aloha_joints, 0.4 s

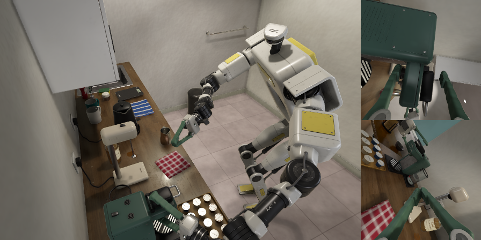R joints 90 -5 -78 80 3 -34 -14, 668 304 195, 64 75 -18, 37 -10 92, 0. L joints 87 63 -58 41 -11 66 -25, 747 632 209, 76 -65 0, 0 0 100, 110. Torso joints 387. Camera 672 1064 916, -3 -79 -61, -100 6 -2
[1.511, 1.099, -1.016, 0.713, -0.194, 1.154, -0.432, 0.89, 1.567, -0.089, -1.357, 1.397, 0.046, -0.601, -0.250, 0.00, 0.387]

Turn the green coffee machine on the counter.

[1.508, 1.102, -1.013, 0.720, -0.193, 1.150, -0.432, 0.42, 1.567, -0.088, -1.357, 1.400, 0.047, -0.602, -0.250, 0.00, 0.387]
